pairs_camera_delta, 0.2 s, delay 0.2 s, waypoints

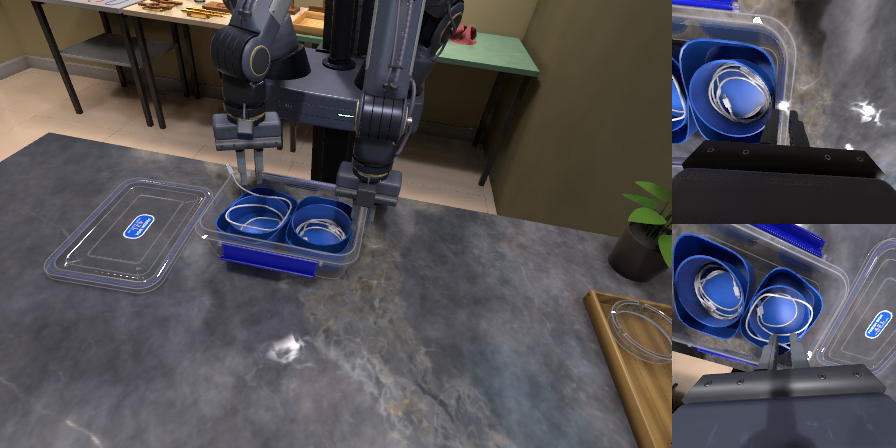R -162 -90 710, -8 74 66, -96 11 -25, 16. L 49 -1 725, -9 74 67, 98 19 -8, 14. Base. Camera 560, 8 -74 -67

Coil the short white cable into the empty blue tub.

R: position x=-8 y=-29 z=+1 rotation rx=+0.0 ry=+0.2 rz=+0.2 grip=+8 | L: position x=+0 y=+0 z=+0 rotation rx=+0.1 ry=+1.0 rz=+0.2 grip=-14 | base forward=+0 left=+0 turn_left=+0.0
